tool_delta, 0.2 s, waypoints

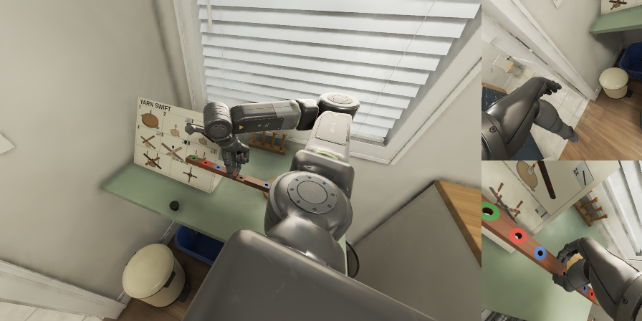R -12 438 405, 8 93 -35, 36 30 88, 24, tips 16 26 124, 25 65 125, 8 65 125, -10 43 56, -22 42 51. L -486 345 -164, 0 100 0, 61 0 -80, 96, tips 15 12 123, 21 -106 124, 4 -106 125, -13 -107 122, -28 -104 102. Base. Head -62 43. Camera 1400, 2 69 73, 100 -3 0

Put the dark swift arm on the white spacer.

R403528495501499501486t503531488i497484494m498483492r500499501l501499500 L500501500 B500500500
